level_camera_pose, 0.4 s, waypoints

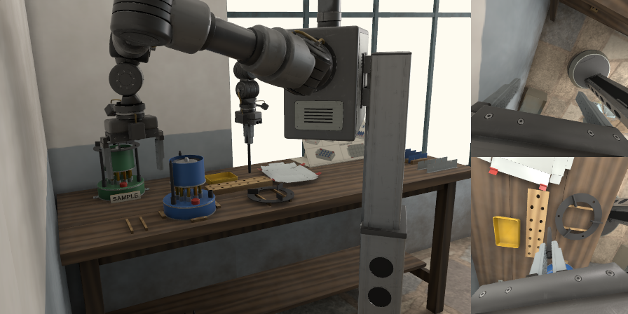R 43 362 1672, 0 100 0, 71 0 -71, 10. L -242 261 931, 0 100 0, 85 0 53, 110. Base. Camera 582, -1 25 97, 100 3 0
R511591668500600500571500429010 L439565483500600500585500553110 B500500500

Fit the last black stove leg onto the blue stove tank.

R486587633500600500535500406000 L440565483
